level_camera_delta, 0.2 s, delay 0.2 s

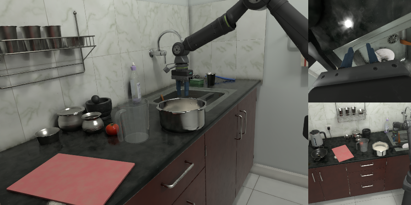R 127 287 1131, -1 100 -4, -66 2 75, 40. Camera 528, -2 28 96, 100 8 0

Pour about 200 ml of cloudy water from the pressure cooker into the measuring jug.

R459455405500527498500
